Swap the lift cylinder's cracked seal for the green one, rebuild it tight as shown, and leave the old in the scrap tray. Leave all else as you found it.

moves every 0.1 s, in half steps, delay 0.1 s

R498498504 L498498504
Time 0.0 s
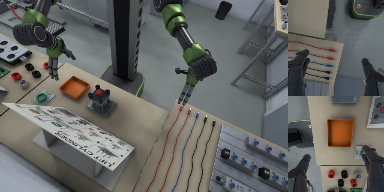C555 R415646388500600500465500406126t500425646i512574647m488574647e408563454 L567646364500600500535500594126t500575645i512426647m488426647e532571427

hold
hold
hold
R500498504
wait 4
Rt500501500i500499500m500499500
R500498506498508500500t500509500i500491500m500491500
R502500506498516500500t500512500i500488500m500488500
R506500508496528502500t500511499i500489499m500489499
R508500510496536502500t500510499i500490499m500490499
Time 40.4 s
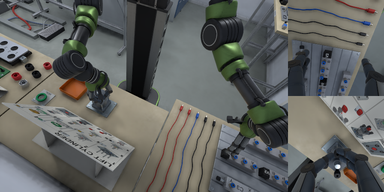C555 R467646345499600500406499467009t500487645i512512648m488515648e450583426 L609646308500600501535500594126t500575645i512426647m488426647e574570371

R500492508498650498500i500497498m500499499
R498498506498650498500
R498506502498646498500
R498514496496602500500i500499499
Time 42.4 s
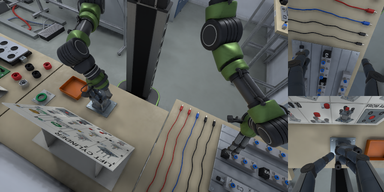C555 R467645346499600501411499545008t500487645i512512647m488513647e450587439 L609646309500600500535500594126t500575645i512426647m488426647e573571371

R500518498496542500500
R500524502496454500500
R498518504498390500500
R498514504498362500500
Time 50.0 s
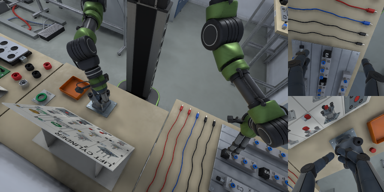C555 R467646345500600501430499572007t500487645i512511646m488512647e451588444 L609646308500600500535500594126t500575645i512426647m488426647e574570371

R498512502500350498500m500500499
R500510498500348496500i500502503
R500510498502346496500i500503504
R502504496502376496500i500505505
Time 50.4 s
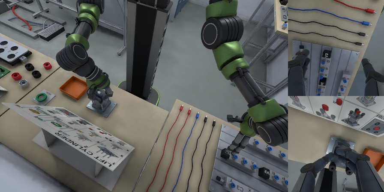C555 R467647347498600500400498496006t500487645i512508644m488512647e450585432 L609646309500600500535500594126t500575645i512426647m488426647e573570371

R504488496502464498500i500508506
R506476496500556498500i500511506m500497499
R504478498500618498500i500511505
R502484504500642498500i500503500m500494499
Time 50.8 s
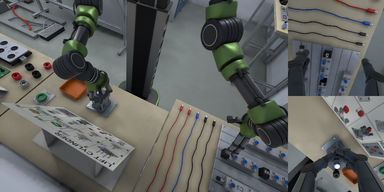C555 R467646345499600500407499462009t500487645i512511648m488515647e450582425 L609646308500600501535500594126t500575645i512426647m488426647e573570371

R498492506498648498500i500498498m500499500
R498498504498650500500
R498504500498648500500
R498508498496634500500i500499499
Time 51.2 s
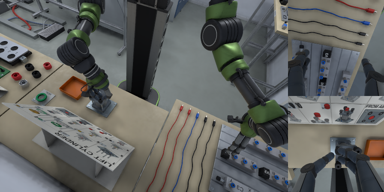C555 R467644345499600501411499545007t500487645i512513647m488511646e450587439 L609646309500600500535500594126t500575645i512426647m488426647e573571371

R500508496496590500500
R500504498496546500500
hold
hold
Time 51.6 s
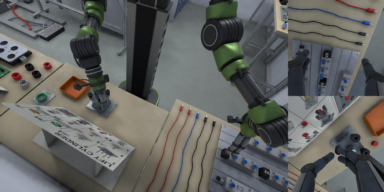C555 R467645345500600501453499588007t500487645i512511646m488511646e451589446 L609646308500600500535500594126t500575645i512426647m488426647e574570371

hold
R498500504500492500500
R500510506500454500500
R500518506500412500500
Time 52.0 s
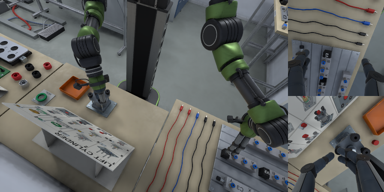C555 R467645345500600500453500589007t500487645i512511646m488511646e451589447 L609646308500600500535500594126t500575645i512426647m488426647e573570371

R500518506500376500500
R500514504500360498500i500500501
R500512502500352498500
R500510500500350496500i500501503
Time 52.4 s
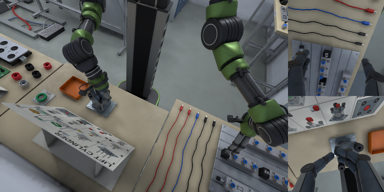C555 R467647346498600500411498546006t500487645i512511644m488511646e450587440 L609646309500600500535500594126t500575645i512426647m488426647e573570371

R500510498500348496500
R500508498502354496500i500503504m500499500
R504496496502428496500i500506505m500498500
R506480496502524498500i500509506
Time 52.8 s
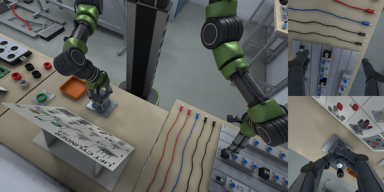C555 R466647347499600499408499461005t500487645i512505643m488514647e450582426 L609646309500600500535500594126t500575645i512426647m488426647e573570371

R506476496500602500500i500512506m500496500
R502482500500638500500m500494498
R500488506500648498500i500500499m500497499
R498494506498650498500i500497497
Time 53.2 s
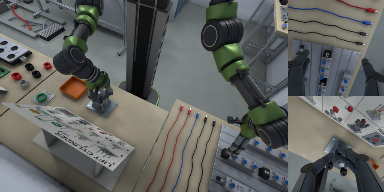C555 R467644345499600500400499493009t500487645i512515649m488512647e450585431 L609646308500600501535500594126t500575645i512426647m488426647e574571371

R496502502498648498500m500501500
R498508500496644500500
R500516498496580498500
R502522500496488500500
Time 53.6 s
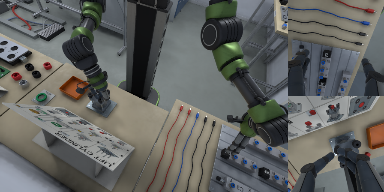C555 R467645346499600502431498572007t500487645i512512646m488511647e451588444 L609646309500600500535500594126t500575645i512426647m488426647e574570371

R500520502498410500500
R500514504498370500500
R500512502500356498500
R498512500500350496500i500501503
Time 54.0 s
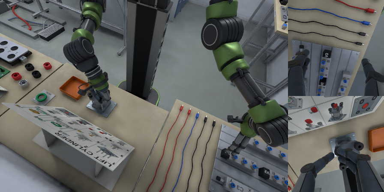C555 R467647346498600500414498551007t500487645i512511645m488512647e450588441 L609646309500600500535500594126t500575645i512426647m488426647e573570371

R500510500500348496500
R500510498500348496500i500503504
R502500498502396498500m500498500
R504484498502482498500i500508506m500497499
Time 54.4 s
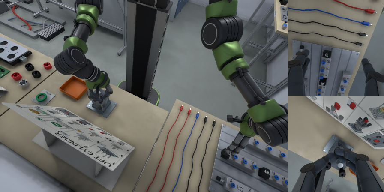C555 R466647347499600499406499467005t500487645i512506643m488513647e450583427 L609646309500600500535500594126t500575645i512426647m488426647e573570371

R506476502502562498500i500511506
R508480512500606498500i500510504m500495498
R510488528500622498500i500502500
R511494542500624500500i500498498m500499500
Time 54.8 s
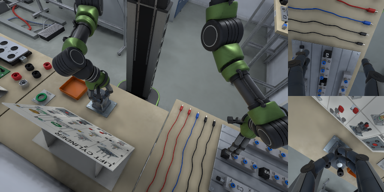C555 R467644346499600500402499478008t500487645i512514649m488512646e450584429 L609646308500600501535500594126t500575645i512426647m488426647e574570371

R515496550498624500500i500497498
R517498550498624500500i500498498m500501500
R517500544498624498500i500499499m500501500
R514502534498624498500
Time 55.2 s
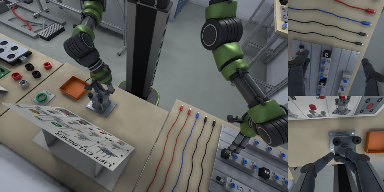C555 R470644353499600501413499550007t500487645i512512647m488511646e450589448 L609646309500600500535500594126t500575645i512426647m488426647e573571371

R510510522496602498500
R506522512496562500500
R502528508498504500500
R500526506500446500500
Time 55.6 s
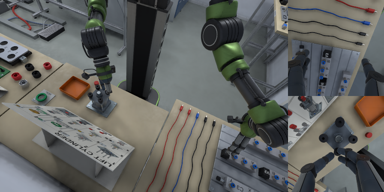C555 R472646357500600500458500591007t500487645i512512646m488512646e450590459 L609646308500600500535500594126t500575645i512426647m488426647e574570371

R500520504500402500500
R500520504500374500500
R500518502500358498500i500501502m500502502
R500518502500350498500t500501499i500503502m500504502
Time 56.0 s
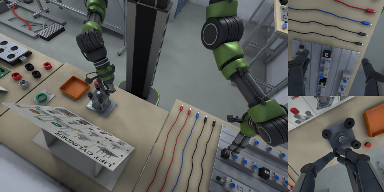C555 R472647358499600500423499564005t500487645i512510644m488509644e450590455 L609646309500600500535500594126t500575645i512426647m488426647e573570371

R500516502502348496500t500506498i500500501m500501501
R500514504502346496500t500510496i500498500m500498500
R502506504502370496500t500513494i500495499m500495499
R504492502502456496500t500511495i500494499m500494499
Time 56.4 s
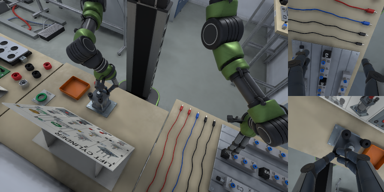C555 R472647359498600499402498482001t500490644i512509644m488508644e451588442 L609646309500600500535500594126t500575645i512426647m488426647e574570371

R506478500502550498500i500495499m500496499
R502476500500616498500t500508497i500498500m500499500
R500480502500640498500t500492504i500507504m500507504
R500492504498648498500t500491504
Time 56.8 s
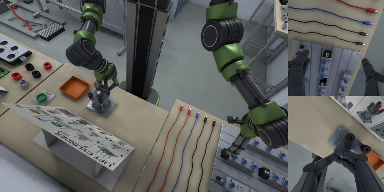C555 R473646358499600500401499486000t500496642i512505643m488505643e451588442 L609646308500600501535500594126t500575645i512426647m488426647e573571371

R500496502498648498500
R500502500496642498500
R500508498496630498500i500501500m500501500
R500516498496562500500
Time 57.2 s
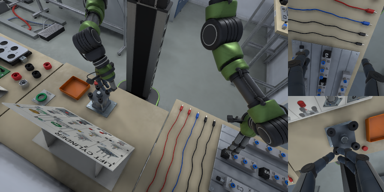C555 R472645358499600502426498567006t500488646i512511647m488511647e451590455 L609646309500600500535500594126t500575645i512426647m488426647e573570371

R502524500498478500500
R500524504498406500500
R500518506500370500500
R500518504500354498500
